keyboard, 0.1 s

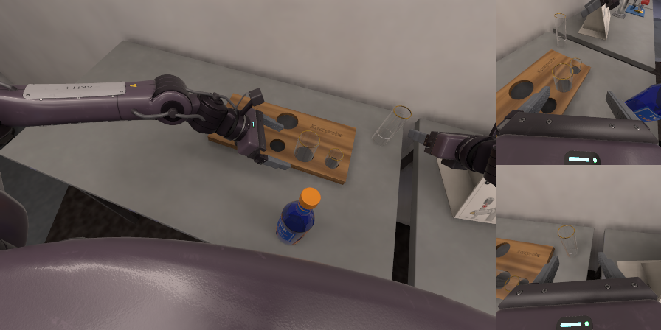R 447 451 340, 8 63 77, 99 0 -11, 76. L 83 477 330, 81 59 2, 6 -3 -100, 110. Base. Head 10 60. Camera 614, 0 87 50, 100 0 0

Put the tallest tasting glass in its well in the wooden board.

R> a7 r1 w18 q1 L> a13 f1 s18 e3 l2
